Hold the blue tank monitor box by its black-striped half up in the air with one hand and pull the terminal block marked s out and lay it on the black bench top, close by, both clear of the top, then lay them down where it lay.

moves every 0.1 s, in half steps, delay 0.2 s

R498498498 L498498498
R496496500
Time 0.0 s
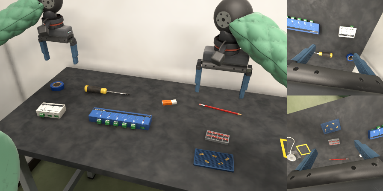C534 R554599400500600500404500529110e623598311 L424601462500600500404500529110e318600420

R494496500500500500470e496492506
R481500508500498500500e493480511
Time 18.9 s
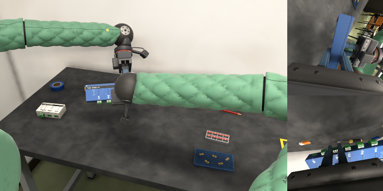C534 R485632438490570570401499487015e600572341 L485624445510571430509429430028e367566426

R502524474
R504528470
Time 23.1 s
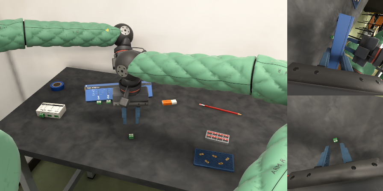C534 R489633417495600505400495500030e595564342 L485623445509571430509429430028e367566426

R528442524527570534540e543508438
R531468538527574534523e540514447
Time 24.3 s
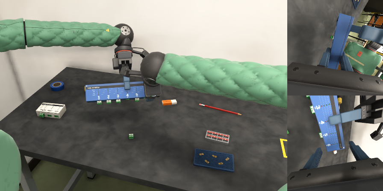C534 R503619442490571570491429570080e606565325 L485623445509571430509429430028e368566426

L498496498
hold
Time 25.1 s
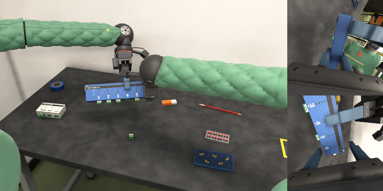C534 R503624448491571570492429570080e605568330 L485624445509571430509429430028e368566426

R498502498500502500460
R498498496500502500460
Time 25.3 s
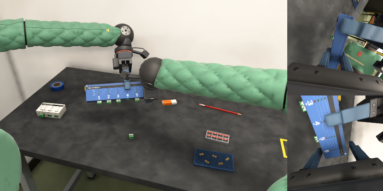C534 R503626448491571570492429570080e605569331 L485624445509571430509429430028e368566426

R498496498500500500460
R498498498500500500490e495502508
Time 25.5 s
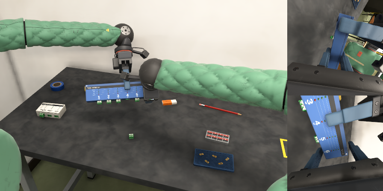C534 R503626448491571570492429570060e605569331 L485623445509571430509429430028e367566426

R498498498500500500490 L498496500500500500527
R498496498500500500490
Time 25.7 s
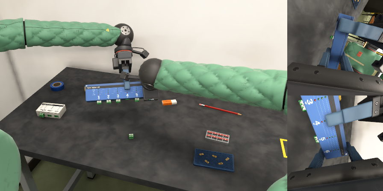C534 R503626448491571570492429570060e605568331 L485624445509571430509429430028e368566426

hold
R498498498
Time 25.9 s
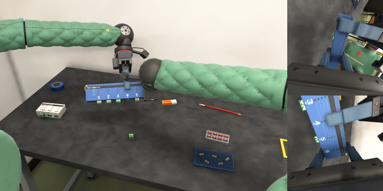C534 R503626448491571570492429570060e605568331 L485623445509571430509429430031e368566426

hold
hold
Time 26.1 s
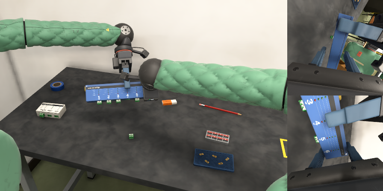C534 R503626448491571570492429570060e604568331 L485623445509571430510429430055e368566426

L496494502e518504505
L495484512
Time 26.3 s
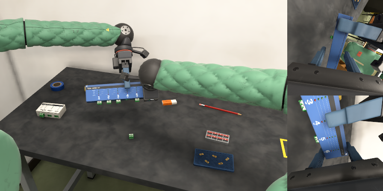C534 R503626448491571570492429570060e604568331 L485623445509571430510429430055e368566426

L494468527
R498496496498500502500 L494452545
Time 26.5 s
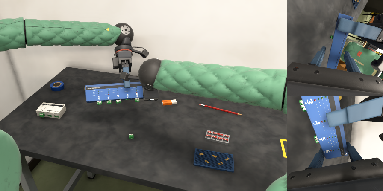C534 R503626448491571570492429570060e604568331 L485622446509571430510429430055e368565425

R497498492488504503500 L492444553
R497502486474512502500 L492448553
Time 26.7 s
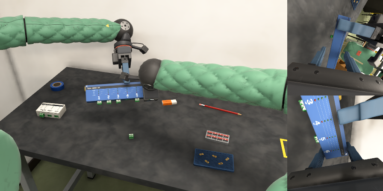C534 R503626448491571570492430571060e604568331 L484617451510571430510429430055e370565425

R494514476458518501500 L492460549e543508507
R493532466440526505500 L489476543e543512509
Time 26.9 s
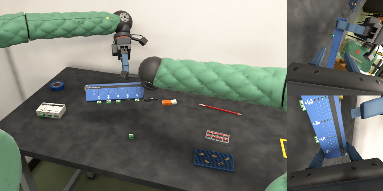C534 R503627447494577563495437577060e603566332 L484611457509571430510429430055e372565425

R493552460432530505500 L491486539e541520511
R493570460430530506500 L493494539e541524511
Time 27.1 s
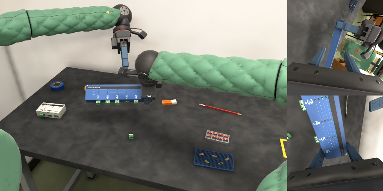C534 R502632442499592540507461592060e598563337 L483608464509571430510429430055e375564425

R493578466440526505500 L495494533
R494580474458518503500e474540556 L497494518
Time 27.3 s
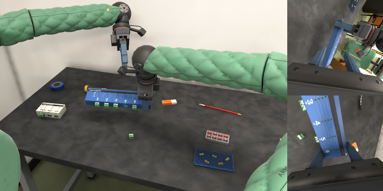C534 R502638439501598521515479597060e594564343 L482608467509570430509429430055e378565426

R495564482478510502500 L498494506
R497542490
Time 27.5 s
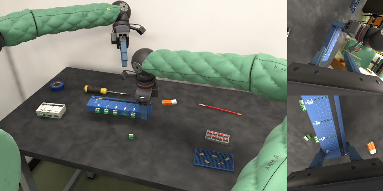C534 R502648437501600504522496598060e591567349 L482608470509570430510429430055e379566426

R498526496498500502500
R498516498
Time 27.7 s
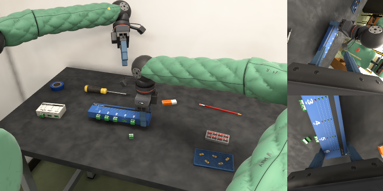C534 R501653436501600500524500597060e591569350 L482608470509570430510429430055e379566426

R498508498
R498504498
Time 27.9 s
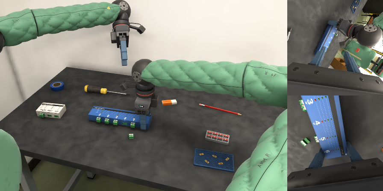C534 R501656436500600500523500597060e591571351 L482607470509571430510429430055e379566426

hold
hold
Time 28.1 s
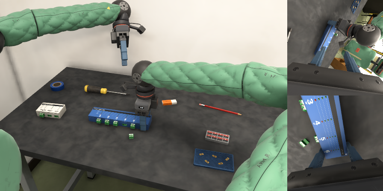C534 R501656436500600500523500597060e591571351 L482608470509571430510429430055e379566426

R500498500500500500520
hold
R498498498
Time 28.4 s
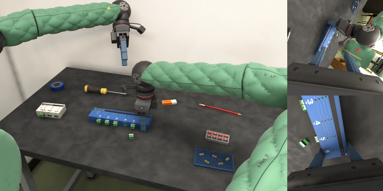C534 R501656436501600500523500597066e591571351 L482608470509571430510429430055e379566426

hold
R498492498
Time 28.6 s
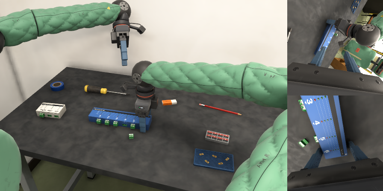C534 R501657436500600500523500597080e591571351 L482608470509571430510429430055e379566426

R500480498
R500460498
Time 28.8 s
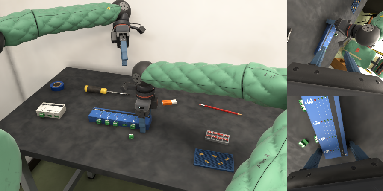C534 R501656436500600500523500597080e591571351 L482608470509571430510429430055e379566426

R498430496e494478494
R497410488e493468489
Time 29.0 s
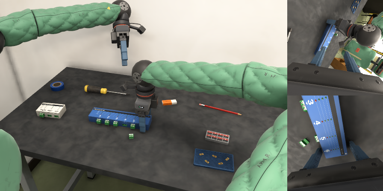C534 R501653436500600500523500597080e591570351 L482608470509571430510429430055e379566426

R492406477e497468484
R492422471e501476484
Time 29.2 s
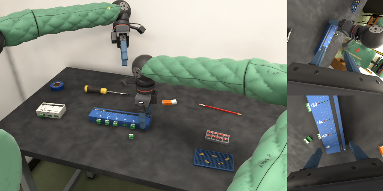C534 R501646435500600500523500597080e591565348 L482608470509571430510429430055e379566426

R494450474e499488492
R497476482e498498500
